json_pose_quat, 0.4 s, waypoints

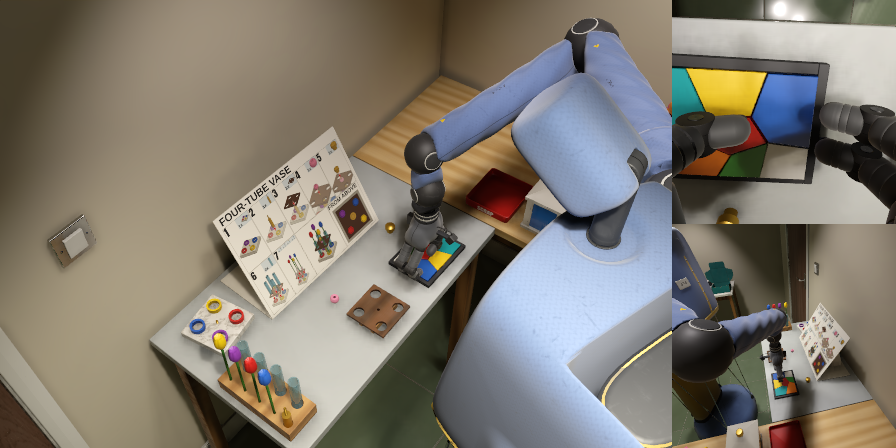R 585 -143 39, 1 1 -100, -30 95 0, 50, tips 0 -37 161, 15 35 162, -15 36 162. Base. Camera -281 578 1460, 58 -32 -75, -53 -84 -5
{"arm": {"position": [0.585, -0.143, 0.039], "rotation": [0.004, -0.150, 0.989, 0.002], "gripper": 0.050, "thumb": [0.000, -0.037, 0.161], "index": [0.015, 0.035, 0.162], "middle": [-0.015, 0.036, 0.162]}, "base": [0.000, 0.000, 0.000]}

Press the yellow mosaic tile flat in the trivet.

{"arm": {"position": [0.586, -0.143, 0.071], "rotation": [0.021, -0.150, 0.988, 0.001], "gripper": 0.086, "thumb": [0.000, -0.060, 0.177], "index": [0.015, 0.056, 0.177], "middle": [-0.015, 0.057, 0.177]}}
